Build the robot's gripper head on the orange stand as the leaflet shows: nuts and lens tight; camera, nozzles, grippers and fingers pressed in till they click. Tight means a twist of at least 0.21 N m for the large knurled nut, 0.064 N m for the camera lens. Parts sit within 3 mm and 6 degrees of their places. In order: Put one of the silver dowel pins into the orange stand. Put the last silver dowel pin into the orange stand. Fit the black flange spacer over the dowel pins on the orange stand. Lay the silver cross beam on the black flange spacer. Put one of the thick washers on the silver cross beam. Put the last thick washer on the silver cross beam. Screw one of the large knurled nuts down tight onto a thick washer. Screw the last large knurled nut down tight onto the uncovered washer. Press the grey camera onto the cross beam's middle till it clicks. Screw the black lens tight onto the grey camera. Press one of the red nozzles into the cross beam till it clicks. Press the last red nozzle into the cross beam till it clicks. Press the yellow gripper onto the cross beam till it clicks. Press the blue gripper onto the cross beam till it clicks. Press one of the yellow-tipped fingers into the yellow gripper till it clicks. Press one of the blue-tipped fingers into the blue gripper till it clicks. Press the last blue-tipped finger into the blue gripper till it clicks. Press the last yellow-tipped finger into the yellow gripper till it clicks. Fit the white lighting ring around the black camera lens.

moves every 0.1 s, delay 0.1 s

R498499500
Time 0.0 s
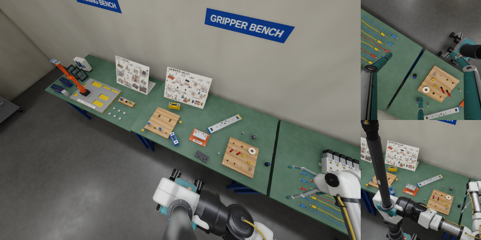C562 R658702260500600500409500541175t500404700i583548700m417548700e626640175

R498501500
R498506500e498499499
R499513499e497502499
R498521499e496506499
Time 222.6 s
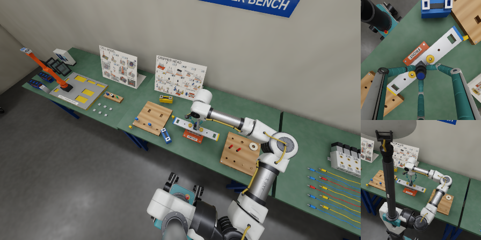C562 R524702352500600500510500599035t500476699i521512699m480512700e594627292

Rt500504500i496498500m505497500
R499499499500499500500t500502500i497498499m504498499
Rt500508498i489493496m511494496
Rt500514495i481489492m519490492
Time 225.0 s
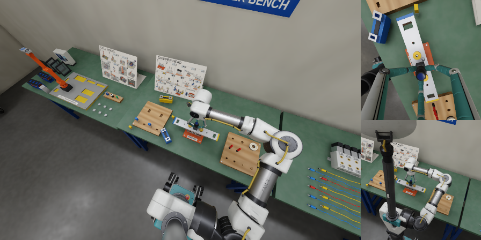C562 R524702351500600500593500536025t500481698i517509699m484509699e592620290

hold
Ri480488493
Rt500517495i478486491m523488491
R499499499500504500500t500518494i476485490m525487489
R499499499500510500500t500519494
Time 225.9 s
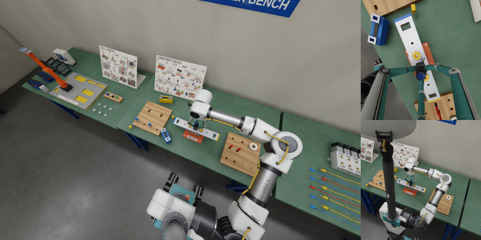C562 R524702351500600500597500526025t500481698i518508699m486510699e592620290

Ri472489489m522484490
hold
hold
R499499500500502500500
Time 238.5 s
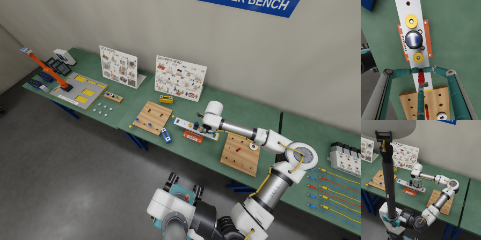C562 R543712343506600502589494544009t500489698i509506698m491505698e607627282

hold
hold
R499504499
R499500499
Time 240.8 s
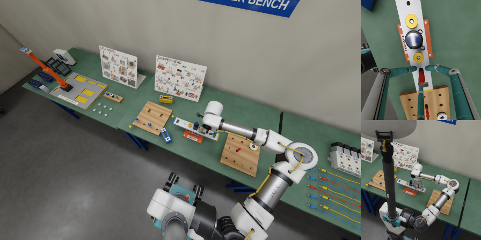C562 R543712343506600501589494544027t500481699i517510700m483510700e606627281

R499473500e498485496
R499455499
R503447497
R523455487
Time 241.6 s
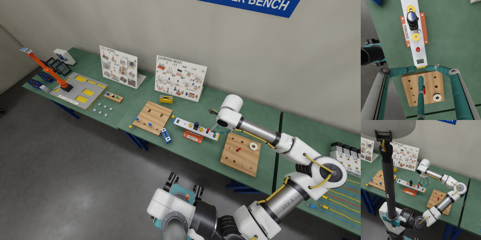C562 R560692335504600502590495544027t500480699i517510700m483510700e615619268

R565513467e535522445
R559517470499500501500e529522448
R552520473e523522454
R544523477499500501500e518521460
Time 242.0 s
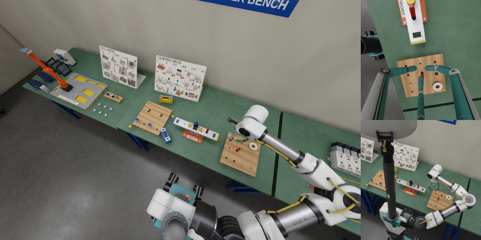C562 R582697324502600501590498544027t500480699i517510700m483510700e628625248

R536525481
R527527485
R519526490500500500500
R511523494
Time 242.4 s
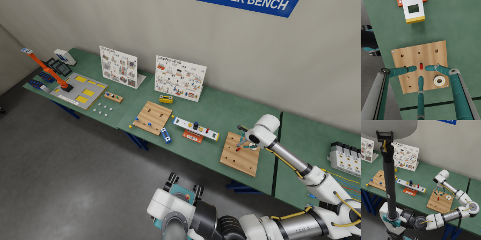C562 R595707318500600500590499544027t500480699i517510700m483510700e633633236

R505519497
R501512498
hold
R499500500500500500500
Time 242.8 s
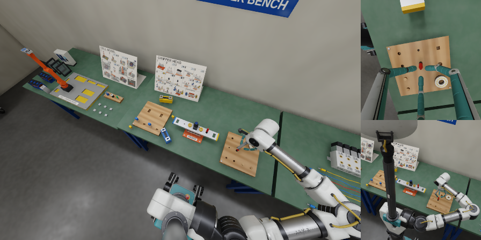C562 R598713317500600500590500545027t500480699i517510700m483510700e635637233

hold
hold
hold
R498498499
R498499499500490500500
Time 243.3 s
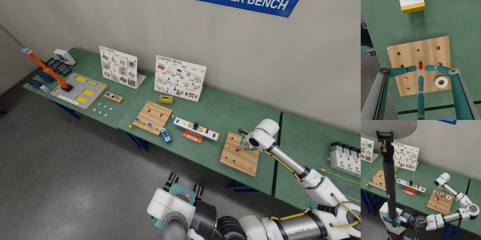C562 R598713317500600500590500545027t500480699i517510700m483510700e635637233

R498501499500474500500
R499504500500459500500e501504499
R499504500500452500500e501503498
R499507500500457500500e501503498
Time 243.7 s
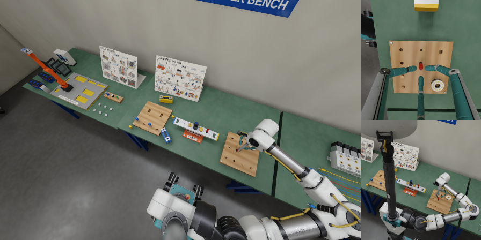C562 R597714317500600500575500566027t500480699i517510700m483510700e635638233

R498513500500470500500
R498520499500483499500
R498523499
R499523499
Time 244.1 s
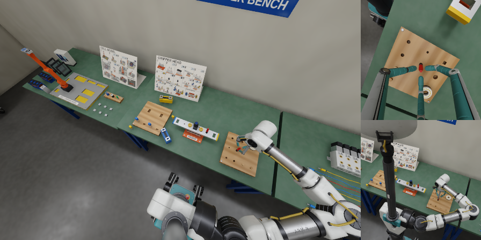C562 R598719317500600500542500591027t500480699i517510700m483510700e635639234

R499521499
R499519500
R499516500
R498513500
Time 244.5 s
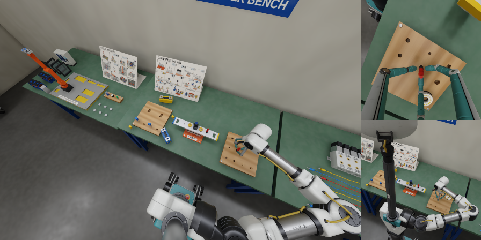C562 R598727317501600500540500592027t500480699i517510700m483510700e635643234

R498510499
R498507499t500504500i495497500m504497500
R499504499
Rt500504500i495497500m504497500
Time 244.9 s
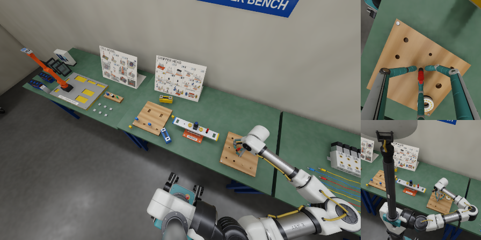C562 R597731317500600500540500592025t500481699i516510700m484510700e635645235

Rt500504500i495497500m505498500
Rt500504500i495497500m505498500
Rt500504501i495497500m505498500
Rt500501500i497498499m502499499
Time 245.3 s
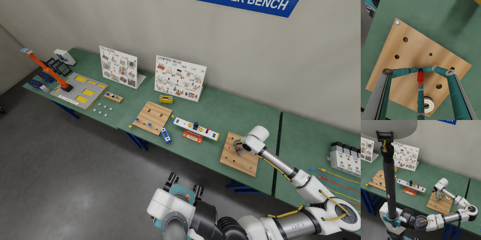C562 R598732317500600500540500592013t500486699i511506700m489506700e635645234

Rt500505498i492495496m507496497
Rt500509496i487492494m512493495
hold
Rt500508497i488493495
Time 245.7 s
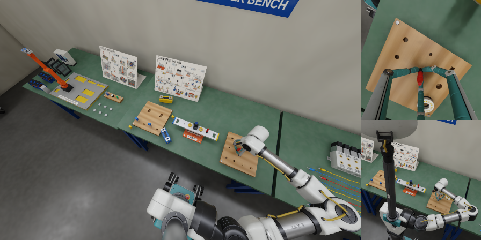C562 R598732317500600500540500592011t500487699i509505700m490506700e635645234

hold
hold
R499490500
R498482500
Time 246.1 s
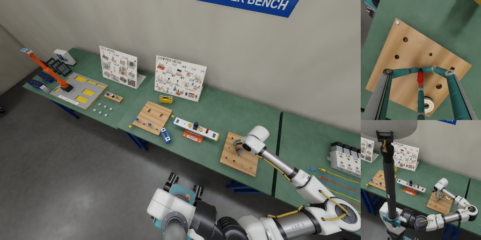C562 R598732317500600500540500592010t500488699i509505700m490506700e635645234

R498471500
R496465500500499500500e499486498
R494457502e498482500
R489452504500498500500e496479505
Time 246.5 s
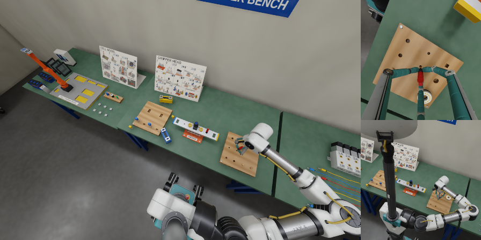C562 R597722317500600501539499592010t500488699i509505700m490506700e635642234

R481446508499498500500e493477512
R473443512499498500500e491475519
R462443516499498500500e487471527
R453445521500497500500e482468534
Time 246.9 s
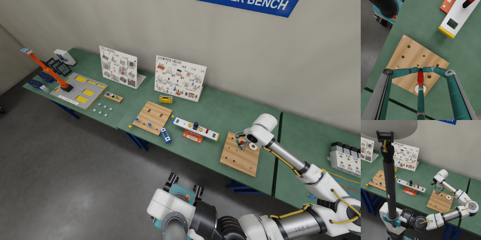C562 R592706320500600500537499593010t500488699i509505700m490506700e633633238

R444450525500497500500
R438457528500497500500
R434466530500497500500
R432473531500497500500e463479551
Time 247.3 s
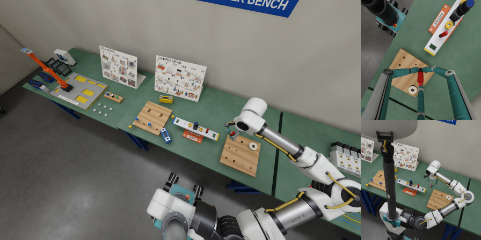C562 R571686329500600500534499594010t500488699i509505700m490506700e625622253

R430481531500497500500e459481550
R430486532500497500500e456484548
R432493531i488494495m511492495e456490545
R435499530501498501500e456495542
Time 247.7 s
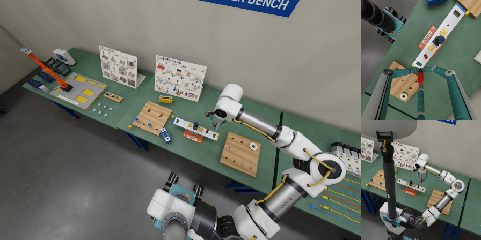C562 R547679340501600500530500595010t500488699i509505700m490506700e609613271

R439505527501497501500
R443509525
R448513523501498500500t500505499i492496498m508496497
R452517521501498500500
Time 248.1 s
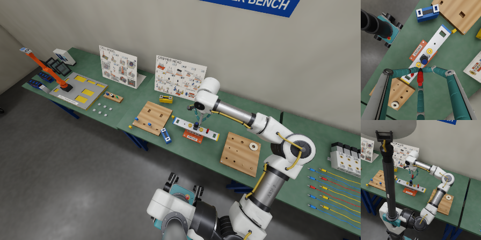C562 R528681349500600500528500596010t500488699i509505699m490505699e593612286

R458521518i492496497
R463524516501498500500t500505498m508495497e470511521
R470526513
R476527510500498500500
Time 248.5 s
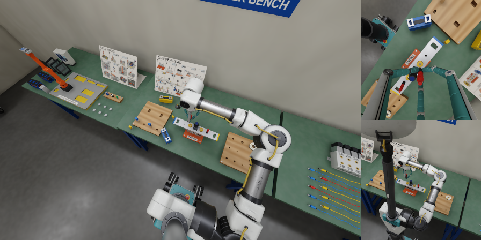C562 R511689357501600500525500597011t500487699i509506700m490505699e581616295

R482528507
R488527505
R492524503501499500500
R495521501
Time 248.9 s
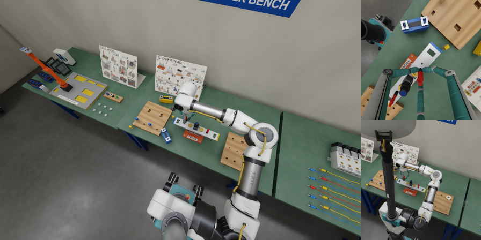C562 R506700359501600500524500597011t500487699i509506700m490505699e575621299

R497518499
R499514499
R499508499
hold
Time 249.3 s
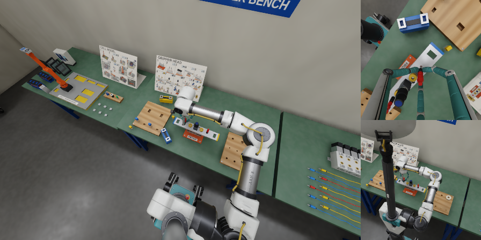C562 R505706360501600500523500597011t500487699i509506700m490505699e575625301

hold
hold
R498501500501500499500i493495497m508496497
R497504501501500498500
R497505500
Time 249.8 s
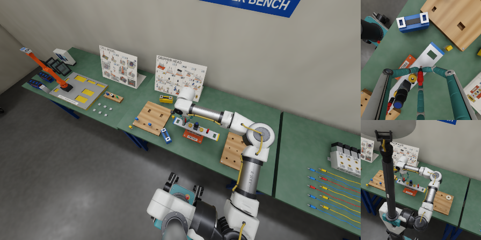C562 R505707360501600501523499597011t500487699i509505700m490505699e575626301

R498505500500500498500
R499504499
R499504499e498501501
R499504499e500500500
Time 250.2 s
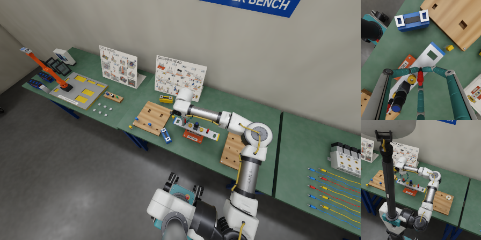C562 R505709360503600501523498597011t500487699i509505700m490506699e574626302

R499504500
hold
Rt500506498i491495496m508495496
Rt500507498i489495496m509494496
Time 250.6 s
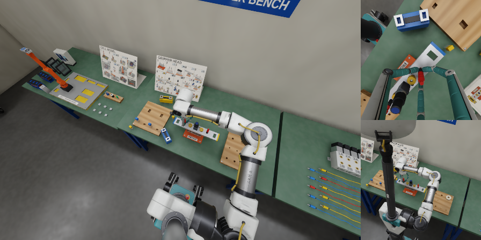C562 R505710360503600501523498597011t500487699i510505700m491505699e573626302

R499502499t500508497i488494495m510494496
Ri489494496
Rt500508498
R499498499
R499495499
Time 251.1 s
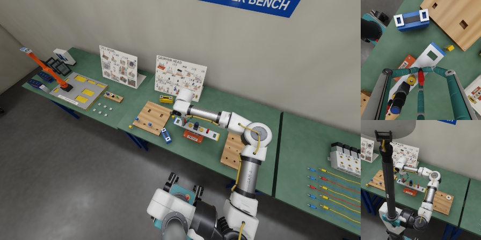C562 R505710360503600501523498597010t500487698i509505699m491505699e573626302

R499491499
R499489499t500505499i492496498m507495498
R499491499
Ri492496497
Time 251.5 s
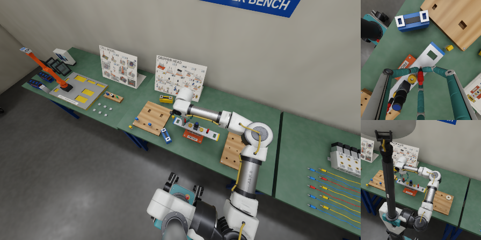C562 R505708360503600501523498597011t500487699i509505700m490506699e573625301

Rt500506498
hold
hold
R498501500500500501500
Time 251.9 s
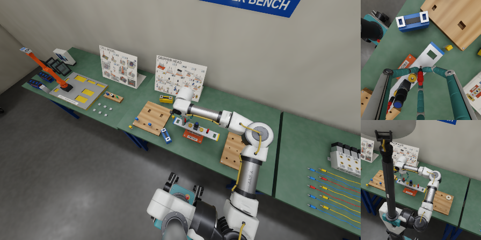C562 R505707360503600501523498597011t500487699i509505700m490505699e573625301

R498504500500500502500
R498505500
R499505500
R498504499
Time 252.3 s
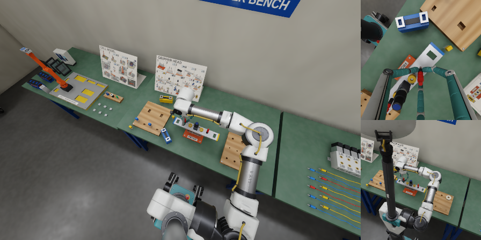C562 R505708360502600501523499597011t500487699i509505700m490505699e574626301

R498504499
R499504499
R499504499
hold
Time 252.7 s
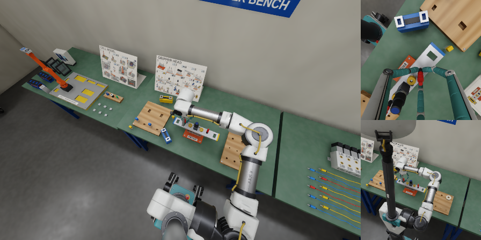C562 R505709360501600501523499597011t500487699i509505700m490505699e574627302

hold
R499501500t500506498i492494497m509495497
Rt500507498i491494496m511495496
Rt500508497i490493495m512494495
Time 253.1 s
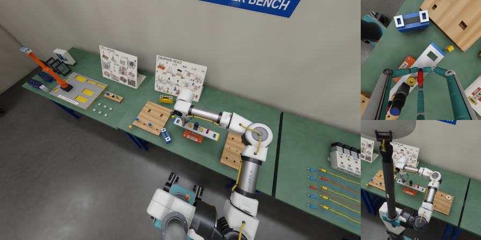C562 R505710360501600501523499597011t500487699i509505700m490505699e575627302

R499501499t500511496i486492494m514492494
R498503499501500499500t500518493i477486489m523486489
R498506498502500498500t500523491i471483485m529483485
R498509498i470483485m529482485
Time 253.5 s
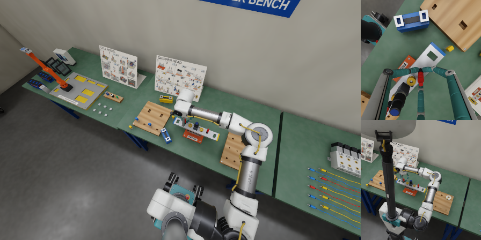C562 R505711360501600501523498597009t500488698i509505699m491506699e574627302

R498511499t500522491
R498511499
R499512499
hold
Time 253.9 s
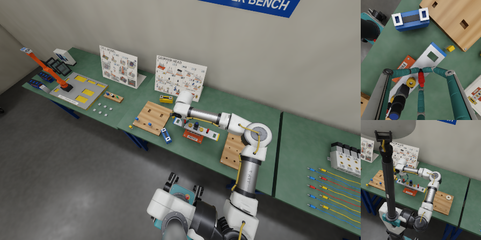C562 R505712361503600503523496597009t500489698i508505699m491506699e574628303

hold
R499503500
R499499499
R499497499
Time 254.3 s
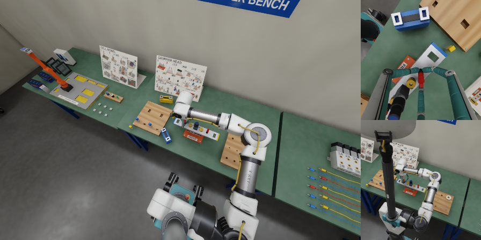C562 R505713361503600503523496597009t500489698i508505699m491506699e574628303

R499496499m529481484
R498496499
Re498497500
hold
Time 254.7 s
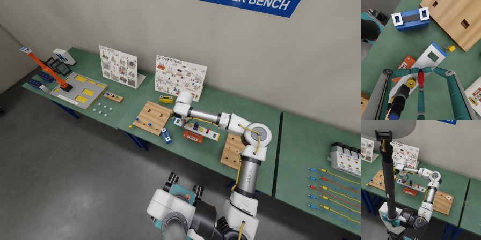C562 R505713360503600503523497597009t500489698i508505699m491506699e574628302

hold
hold
R499499499
hold
hold
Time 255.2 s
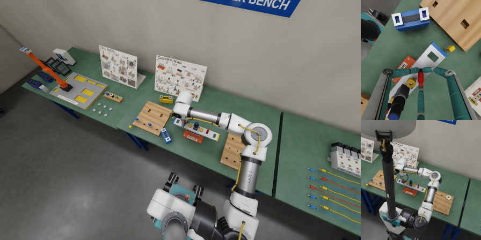C562 R504713360503600503523497597009t500489698i508505699m491506699e574627301

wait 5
Rt500515495i479488490m521486490
Rt500504499i494496498m506496498
Rt500499500i501500500m499500500
Rt500499500i501501500m499501500
Rt500499500i501501500m499501500
Rt500498500i501501500m498501500
Rt500494500i506503500m495503500
Rm495502500
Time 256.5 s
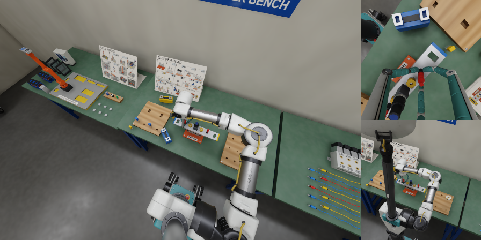C562 R505712360503600503523497597015t500486698i511507700m488508699e574627302

Rt500497501
Rt500499501
Ri501500500m499500500
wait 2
R498489500
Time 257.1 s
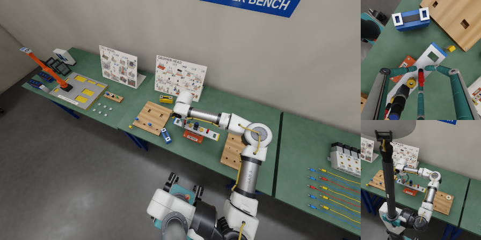C562 R505713360503600503523497597027t500480699i517510700m483510700e574627302

R498478500
R499466499
R499461499
R499460499
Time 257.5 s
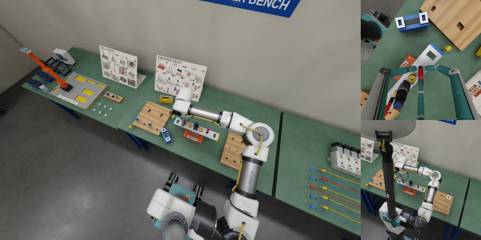C562 R504705360503600503523497597027t500480699i517510700m483510700e574624301

R499462500e495481495
R498467499
R499473500
R499483499
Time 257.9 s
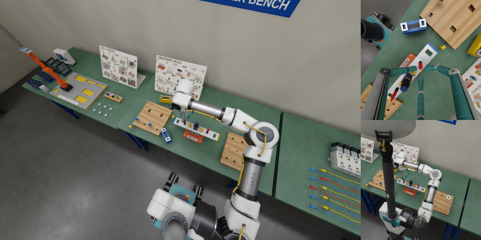C562 R504693360503600503523496597027t500480699i517510700m483510700e573618299

hold
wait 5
R498500500
hold
hold
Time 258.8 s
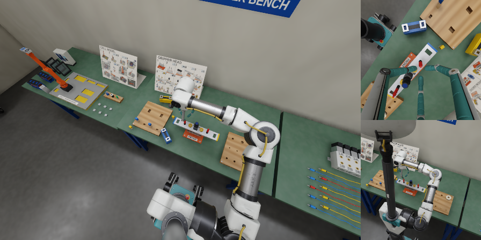C562 R504689360503600503523497597027t500480699i517510700m483510700e572616298

hold
hold
B500504500
B499511500
B498520500
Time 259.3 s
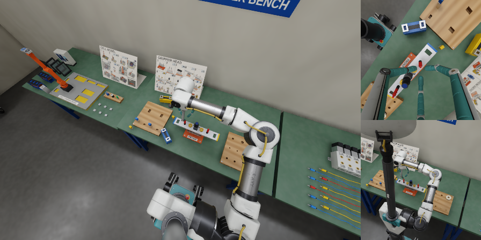C562 R504689360503600503523497597027t500480699i517510700m483510700e571616299

B497528500
B496535500
B496542500
B495548500
